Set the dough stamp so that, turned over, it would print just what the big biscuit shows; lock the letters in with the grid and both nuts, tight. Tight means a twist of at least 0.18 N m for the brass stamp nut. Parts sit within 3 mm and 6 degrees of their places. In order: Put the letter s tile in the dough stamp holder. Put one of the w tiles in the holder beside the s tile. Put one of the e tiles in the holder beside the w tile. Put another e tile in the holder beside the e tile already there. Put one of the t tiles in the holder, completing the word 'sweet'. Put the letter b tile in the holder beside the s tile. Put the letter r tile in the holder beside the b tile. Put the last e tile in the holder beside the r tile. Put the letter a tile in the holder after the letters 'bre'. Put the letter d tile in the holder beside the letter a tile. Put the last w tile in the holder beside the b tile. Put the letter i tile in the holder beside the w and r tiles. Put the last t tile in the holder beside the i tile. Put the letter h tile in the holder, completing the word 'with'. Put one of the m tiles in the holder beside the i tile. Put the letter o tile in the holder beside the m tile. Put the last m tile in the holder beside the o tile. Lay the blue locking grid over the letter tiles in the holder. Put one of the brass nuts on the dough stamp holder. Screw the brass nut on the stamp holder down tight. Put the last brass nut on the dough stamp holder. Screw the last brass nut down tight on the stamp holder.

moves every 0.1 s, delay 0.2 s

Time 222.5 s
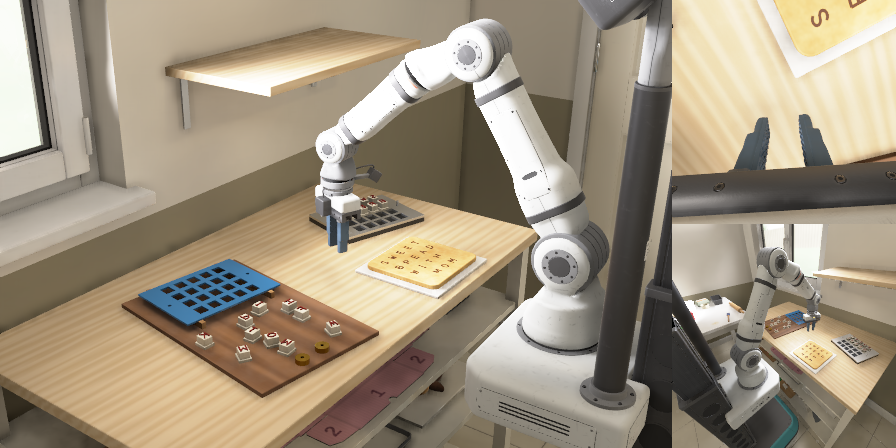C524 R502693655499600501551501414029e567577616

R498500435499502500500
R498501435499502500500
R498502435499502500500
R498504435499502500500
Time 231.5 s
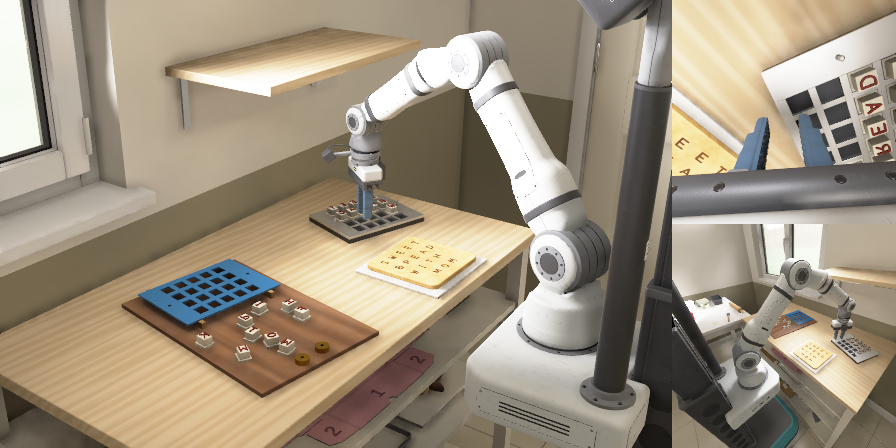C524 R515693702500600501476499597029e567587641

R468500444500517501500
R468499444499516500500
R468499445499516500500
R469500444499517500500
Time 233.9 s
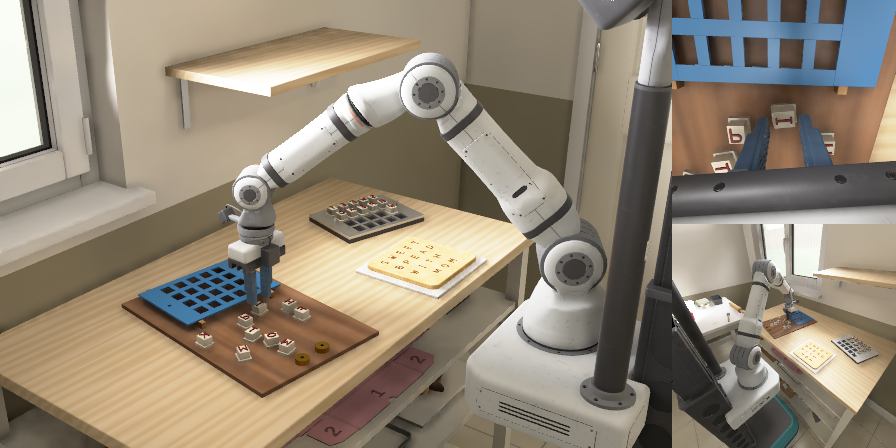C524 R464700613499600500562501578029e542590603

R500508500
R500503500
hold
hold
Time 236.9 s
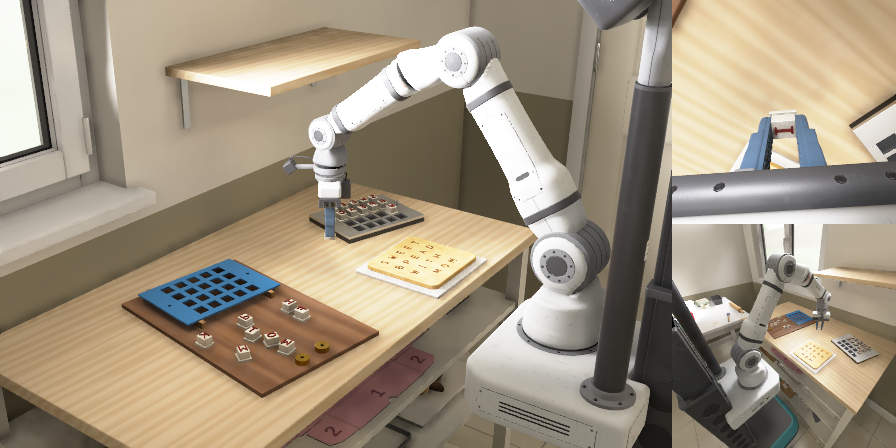C524 R502691683499600500494500600022e563584632

R531500559501482500500
R531501560501482500500
R532503560501482500500
R531505559500481499500
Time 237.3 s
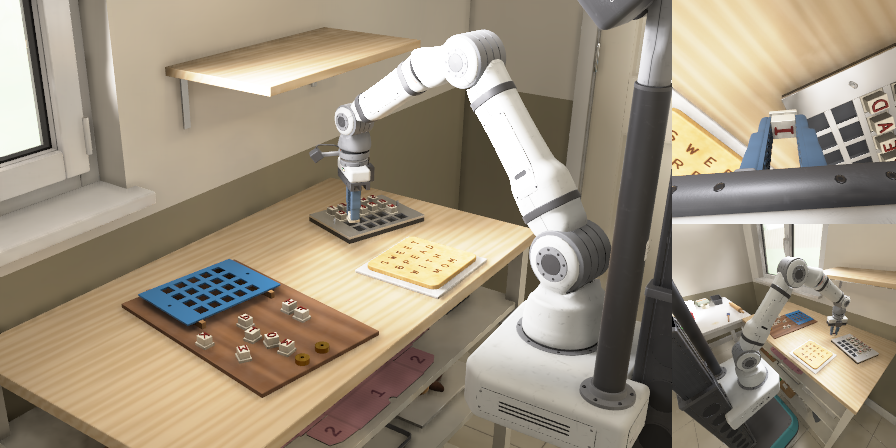C524 R515691707498600500469499595022e568588644

R529508554500483499500
R524510546501486500500
R518509533501490500500
R511506520501494500500
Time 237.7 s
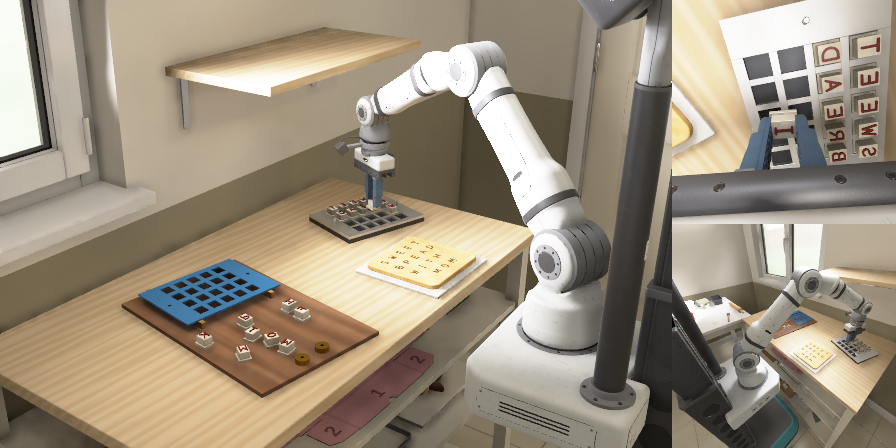C524 R527694729499600500447499585022e571596656

R505504509500497500500
hold
R500500500
hold
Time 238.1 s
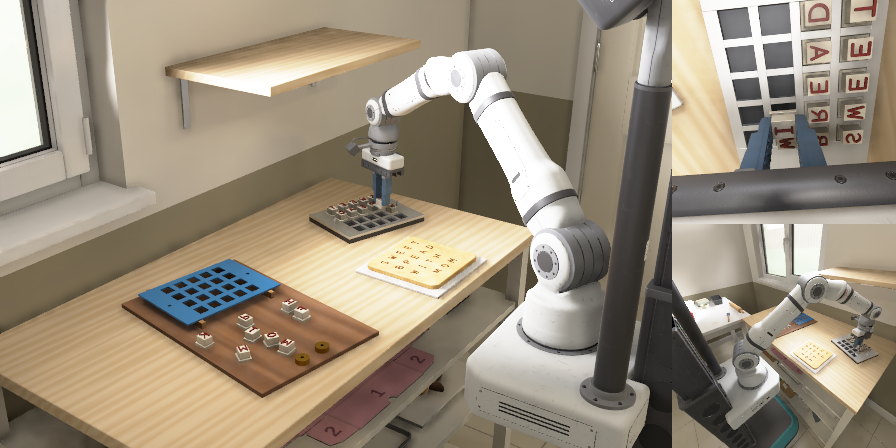C524 R530696734499600500442499582022e572600660

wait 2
R500506500
R500512501
R500515501
R500512500
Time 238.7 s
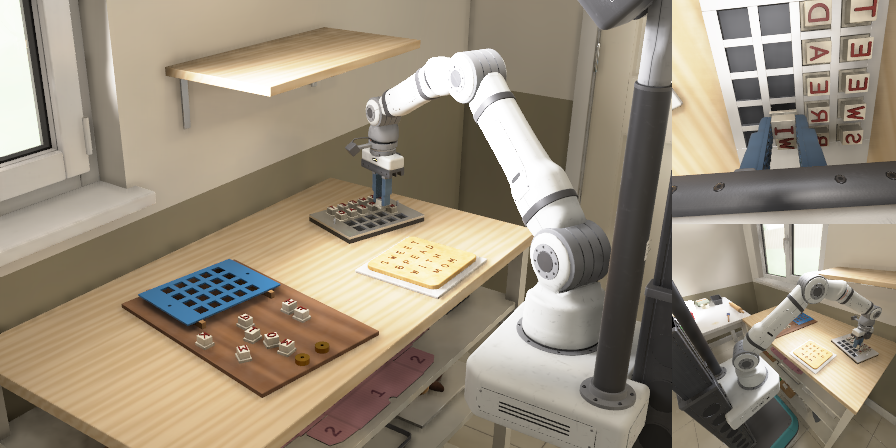C524 R530698734499600500442499582022e571600661

R500509499
R500506499
R500506500
hold
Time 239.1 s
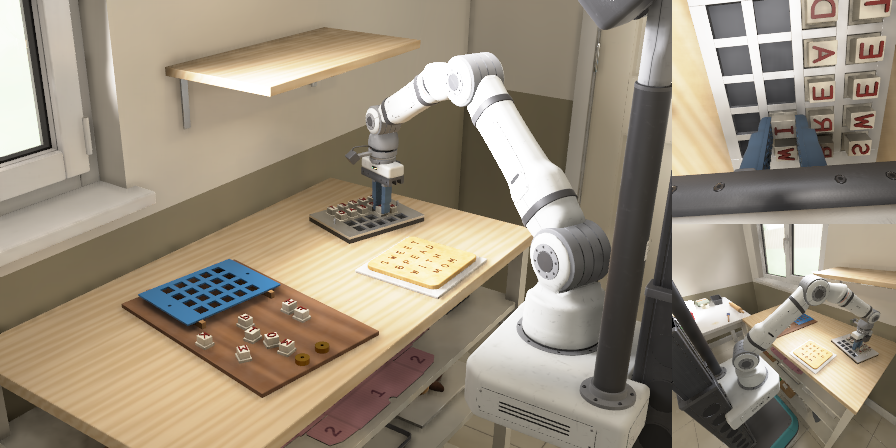C524 R530702734499600500443499582022e571602662

hold
R500501500500500500510
R500501500500500500507
hold
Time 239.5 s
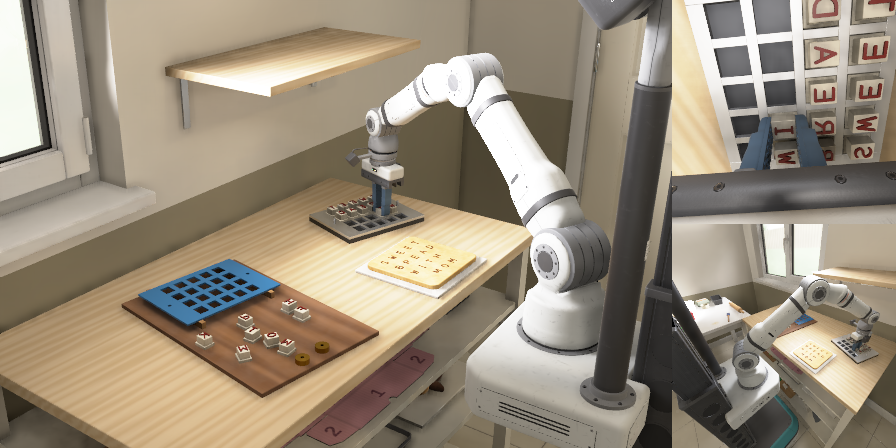C524 R530703734499600500442499582022e571602662

hold
R500494500
R500485500
R498481495500501500500
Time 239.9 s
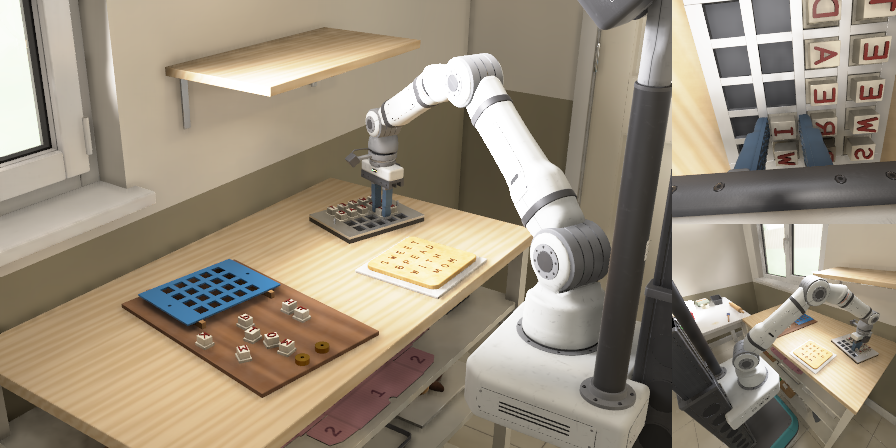C524 R530703734499600500442499582029e571602662

R494484486500503500500
R488489473500506500500
R483490461500509500500
R478490451500511500500
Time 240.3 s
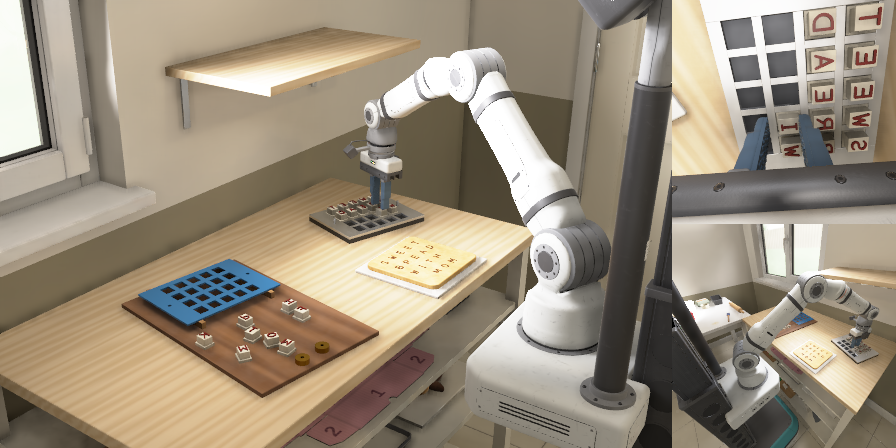C524 R527697729499600500446499584029e571597657

R475492444500513500500
R474495441500514500500
R474497440499514500500
R474498440499514500500
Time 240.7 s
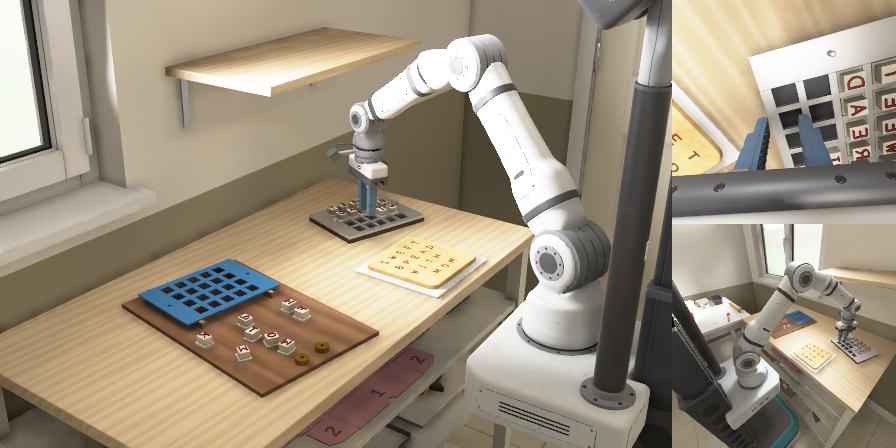C524 R518694708499600501462499592029e568588644

R473499441499515500500
R473499440500515500500
R474500440500514500500
R474500440499514500500
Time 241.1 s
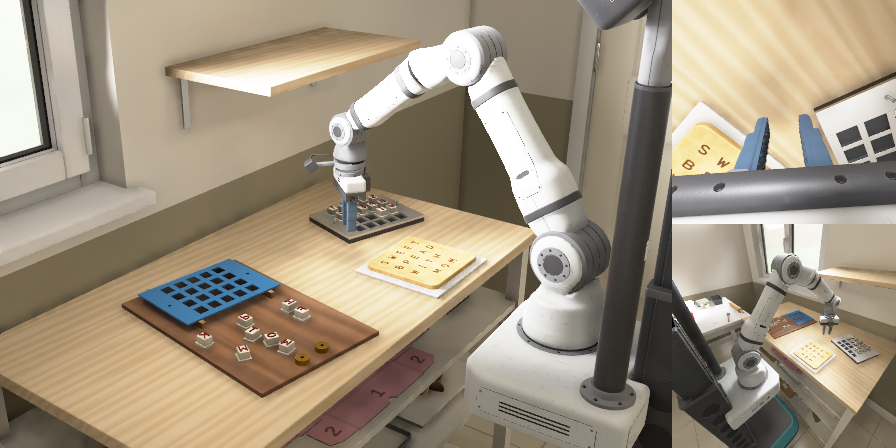C524 R506693683499600501481499598029e565583632

R474499441499514500500
R473499441499514500500
R473500441500514500500
R473500441500514501500
